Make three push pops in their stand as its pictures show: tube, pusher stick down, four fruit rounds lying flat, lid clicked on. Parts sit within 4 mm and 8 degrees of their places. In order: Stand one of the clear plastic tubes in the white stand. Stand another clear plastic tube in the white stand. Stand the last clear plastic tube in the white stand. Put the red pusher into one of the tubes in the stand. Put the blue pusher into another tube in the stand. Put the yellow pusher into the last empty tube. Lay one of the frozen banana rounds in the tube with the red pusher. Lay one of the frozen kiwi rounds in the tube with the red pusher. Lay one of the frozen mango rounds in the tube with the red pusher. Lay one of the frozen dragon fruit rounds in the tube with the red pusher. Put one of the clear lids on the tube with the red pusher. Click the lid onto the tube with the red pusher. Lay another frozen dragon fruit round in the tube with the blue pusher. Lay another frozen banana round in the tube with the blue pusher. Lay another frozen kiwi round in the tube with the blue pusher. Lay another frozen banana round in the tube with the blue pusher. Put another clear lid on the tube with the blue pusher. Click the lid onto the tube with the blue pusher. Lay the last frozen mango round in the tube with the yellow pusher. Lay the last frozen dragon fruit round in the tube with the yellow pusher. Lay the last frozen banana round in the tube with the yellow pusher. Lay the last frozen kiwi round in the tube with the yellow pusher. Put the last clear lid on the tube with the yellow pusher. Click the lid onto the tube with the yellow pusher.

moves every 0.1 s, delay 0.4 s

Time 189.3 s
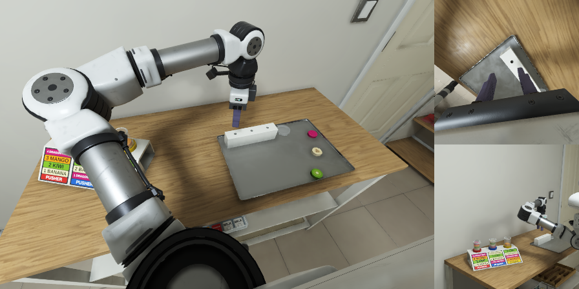C549 R521596356499600499518501598046e441544310 E485549

R553513510501500499500
R553513510
R554514509
R553515509
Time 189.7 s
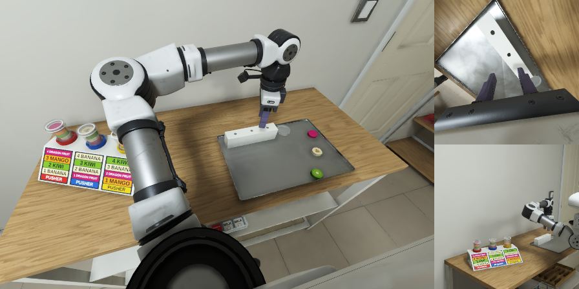C549 R544601359499600499518501598046e459545322 E485549

R553516510
R552516510
R551518509
R548520509
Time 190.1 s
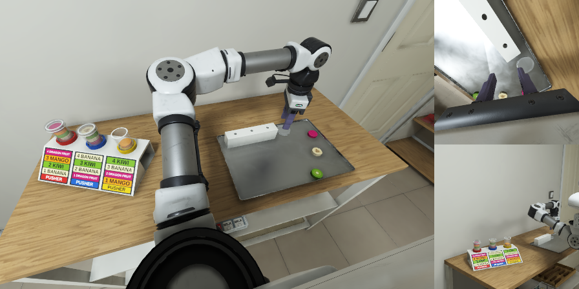C549 R567607362500600500518500598046e479549330 E485549

R543521509
R531520507
R518517504
R507510502
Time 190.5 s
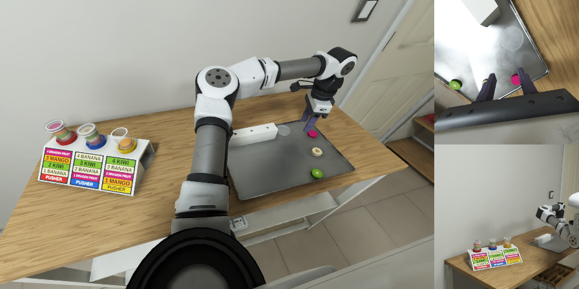C549 R589614366499600500518500598046e501555333 E485549

hold
hold
hold
hold
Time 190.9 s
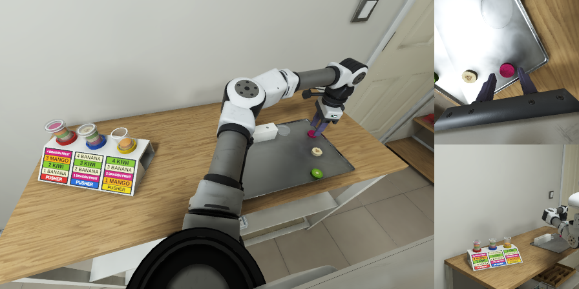C549 R600622367499600500518500598046e516561332 E485549

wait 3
R500505500500500500497
R500509500
R500511500
R500509500
R500506500500500499497
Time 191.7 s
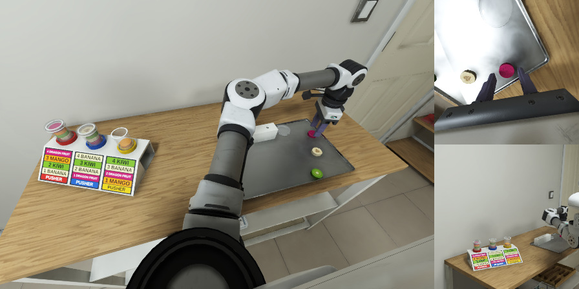C549 R600622367500600500518500598046e516561332 E485549

hold
R500500501500500500497
R500500500
R500500500500500500497
